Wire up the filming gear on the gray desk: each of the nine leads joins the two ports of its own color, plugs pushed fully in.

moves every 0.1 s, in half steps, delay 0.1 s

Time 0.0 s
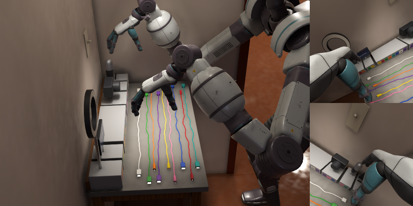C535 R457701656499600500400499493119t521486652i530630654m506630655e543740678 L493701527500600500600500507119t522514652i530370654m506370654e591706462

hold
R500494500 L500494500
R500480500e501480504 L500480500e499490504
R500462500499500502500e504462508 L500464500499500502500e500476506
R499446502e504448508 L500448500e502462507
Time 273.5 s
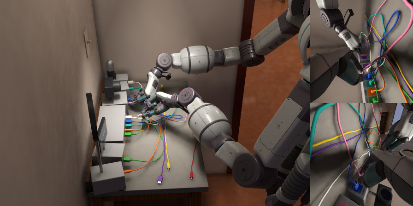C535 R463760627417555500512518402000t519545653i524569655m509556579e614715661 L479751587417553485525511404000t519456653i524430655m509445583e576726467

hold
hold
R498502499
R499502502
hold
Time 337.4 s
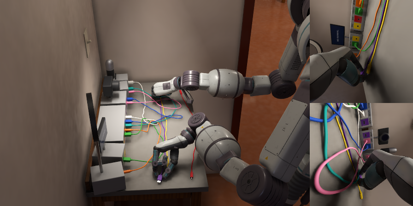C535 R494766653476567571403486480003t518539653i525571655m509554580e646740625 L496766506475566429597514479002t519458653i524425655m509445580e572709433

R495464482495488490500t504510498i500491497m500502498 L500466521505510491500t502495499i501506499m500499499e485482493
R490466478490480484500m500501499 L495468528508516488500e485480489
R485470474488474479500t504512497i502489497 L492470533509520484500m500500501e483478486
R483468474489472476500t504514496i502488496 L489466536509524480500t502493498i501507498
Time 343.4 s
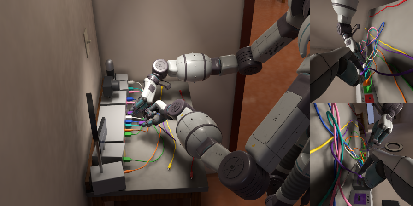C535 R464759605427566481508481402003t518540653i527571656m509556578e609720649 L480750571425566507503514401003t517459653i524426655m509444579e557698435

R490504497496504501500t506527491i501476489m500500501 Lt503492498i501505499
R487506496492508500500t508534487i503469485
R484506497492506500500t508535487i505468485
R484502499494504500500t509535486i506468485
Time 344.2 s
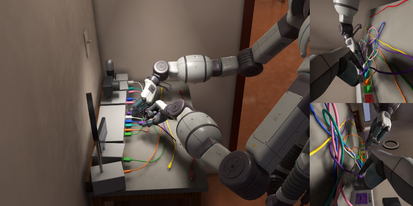C535 R463760605427565481504475403002t517540653i526570655m509556579e610722647 L480750570425566507503514401003t518458653i525425655m509444579e557698435

R485502495499502502500t509539484i506463481
R485500495499504502500t509540483i506462480
R483500495497506501500t509541483
R478502495494504500500
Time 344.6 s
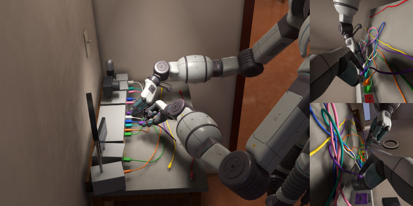C535 R463759604426565482502475403002t517540653i525570655m509556578e611722647 L480750570425566507503514401003t518458653i525425655m509444579e557698435

R476504497492502500500
R473504498493502502500
hold
R480504498497500501500
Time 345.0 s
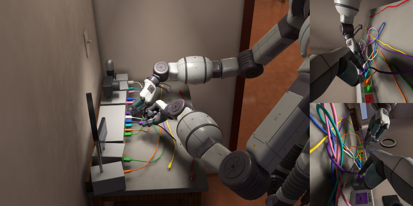C535 R462759604426564480501471404002t516540653i526570655m509556578e610723645 L480750570425565507503514401003t518458653i525425655m509444579e557698435

hold
hold
R485504500500500500500t507532489i504471487
R491502501t502511497i501490496
R497502501501500503500t500499500i499500500
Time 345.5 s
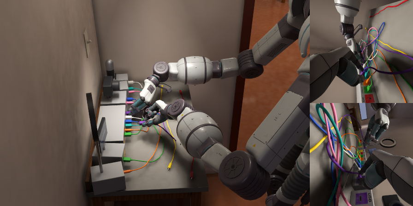C535 R462759604426564480501470404002t516541653i526570655m509556578e610723645 L480750570425566507503514401003t518458653i525425655m509444579e557698435

R504504501505500506500i500501500
R513506500510500509500t501499500
R521508500514500515500
R528510498519500521500t501497500i500502500
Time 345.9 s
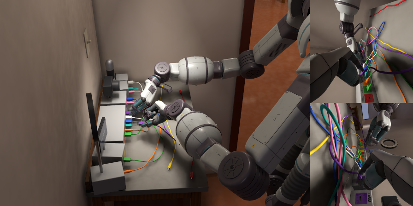C535 R463760604423561483502476403006t515538653i525573655m509556578e614724646 L480751570425566507503514401003t518458653i525425655m509444579e557698435

R530510499518500522500t501496500i500503499
R516504501512500514500t501498500i499504500m500499502
R506500502t503502500i499503500m500499507
Rt504503500
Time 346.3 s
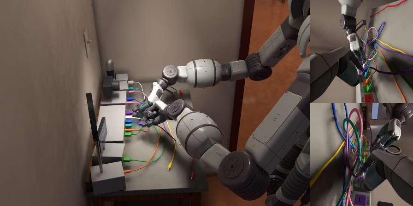C535 R468761605416553489504486401010t516535653i525575655m509556579e621727646 L480751570425566507503514401003t518458653i525425655m509444579e557698435

Rt504504500i499498500m500499512
R498502499t503506500i500495500
Ri500495500m500500506
Rt501505500
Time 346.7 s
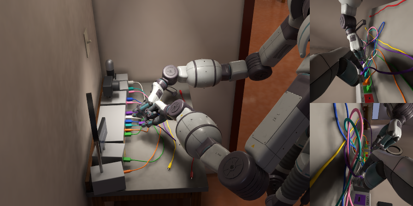C535 R468761605416553489504486401004t521540653i524574655m509554591e621727646 L480751570425566507503514401003t518458653i525425655m509444579e557698435

Rt500503499i500495499
Rt501513496i502486495m500500497
Rt500499500i500499500m499500500
R497498497t500499501i499505501m500500501
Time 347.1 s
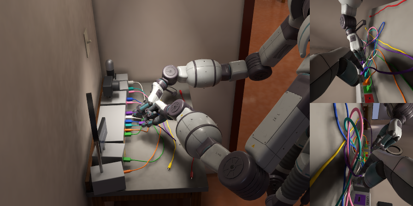C535 R467761605416553489504486401000t522546652i525566654m509554592e621727646 L480751570425566507503514401003t518458653i525425655m509444579e557698435

R497498497t500501500i500501500m500500501
R496498499t501508497i501492497m500500497
Rt500500501i500502501m500500501
Rt499498501m500500501
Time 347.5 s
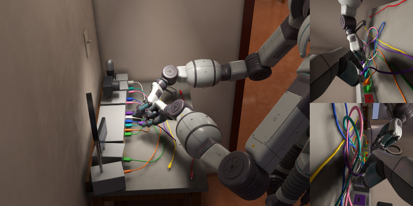C535 R467761604416553489504486401000t522546652i525567654m508554592e620727646 L480751570425566507503514401003t518458653i525425655m509444579e557698435

Ri499506501
Ri499502500
hold
R498500499
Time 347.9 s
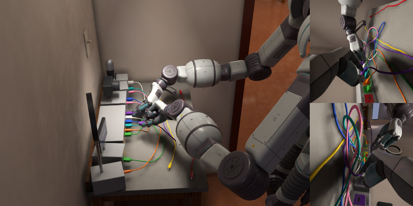C535 R467761604416553489504486401000t521545653i524572655m508554593e620727646 L480751570425566507503514401003t518458653i525425655m509444579e557698435

R496500501500502500500
R493500502
R494500500
R494498500
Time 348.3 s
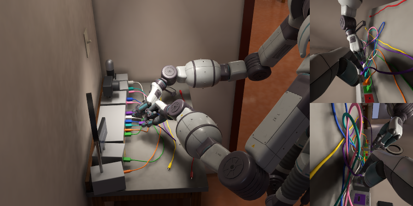C535 R466761605416553490503486401000t521545653i524572655m508554593e620727646 L480751570425566507503514401003t518458653i525425655m509444579e557698435

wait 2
Rt499501500i500499500
hold
R494500500
R489500501
R483500501
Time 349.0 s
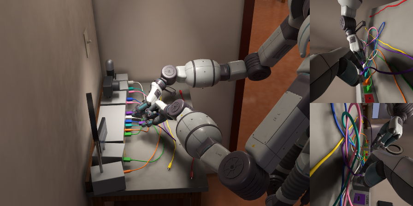C535 R466761605416553490503486401000t522545654i524571655m508554593e619726646 L480751570425566507503514401003t518458653i525425655m509444579e557698435

R479500502
R479498502t497501499
hold
hold
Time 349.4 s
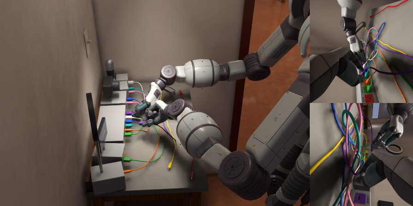C535 R465761605416554490503486401000t523545653i524572655m508554593e618726645 L480750570425566507503514401003t518458653i525425655m509444579e557698435

Rt496501500
Rt494501500
R482500498t496504499i501490498m500500499
Rt497504498i501490497m500500498
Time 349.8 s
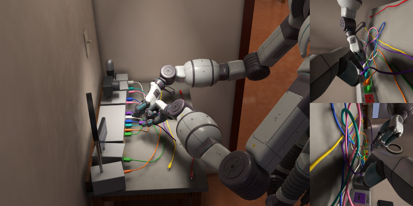C535 R465761605416554490503486401000t525545653i524575656m508554592e618726645 L480750570425566507503514401003t518458653i525425655m509444579e557698435

R479498500
R475498500t497505499m500500498
hold
hold
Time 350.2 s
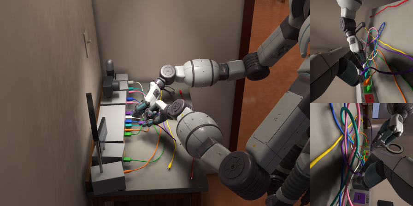C535 R464761605416554490503486401000t526545653i524574656m508554590e617726645 L480750570425566507503514401003t518458653i525425655m509444579e557698435

R477500499
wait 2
R484500499
R489502501m500500499
R494502500500500500500
